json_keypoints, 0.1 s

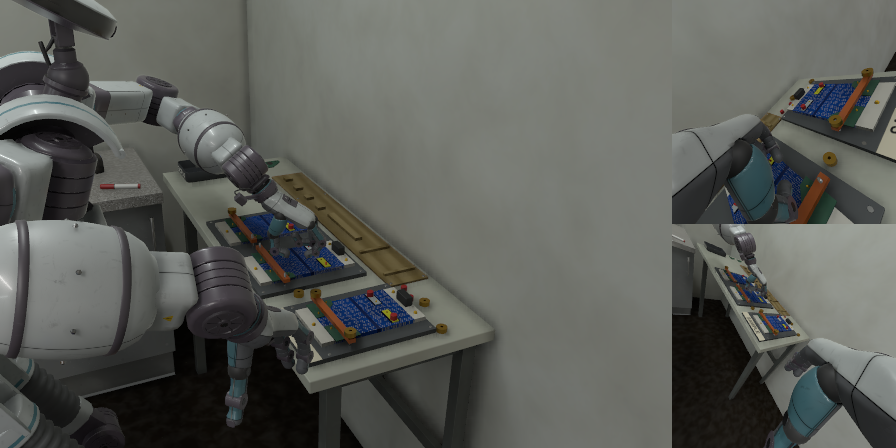R 297 -532 195, 0 0 -100, 83 56 0, 119, tips 21 -14 152, 30 130 154, 6 130 155. L 591 74 51, 3 -2 -100, -90 44 -3, 18, tips 24 -32 133, 25 -85 136, 8 -55 93. Base. Camera 41 -1286 824, 39 82 -42, 91 -42 2
{"right": {"points": [296.3, -532.0, 315.3, 239.2, -570.9, 195.1, 354.0, -492.5, 195.6], "thumb": [21.3, -13.6, 151.9], "index": [29.9, 129.6, 153.6], "middle": [5.8, 130.3, 154.5]}, "left": {"points": [587.8, 75.9, 170.9, 574.1, 82.1, 50.3, 608.1, 65.2, 51.6], "thumb": [24.1, -31.5, 133.3], "index": [25.2, -85.4, 135.5], "middle": [8.1, -54.5, 93.2]}, "base": [0.0, 0.0, 0.000]}

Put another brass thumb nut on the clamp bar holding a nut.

{"right": {"points": [296.4, -532.3, 315.1, 239.4, -571.0, 194.8, 354.2, -492.7, 195.4], "thumb": [21.2, -13.5, 151.9], "index": [30.0, 129.5, 153.6], "middle": [5.7, 130.2, 154.5]}, "left": {"points": [574.4, 39.6, 170.5, 561.0, 44.1, 49.8, 597.4, 32.7, 51.4], "thumb": [24.1, -31.4, 133.3], "index": [25.1, -84.8, 135.4], "middle": [8.0, -54.5, 93.3]}}
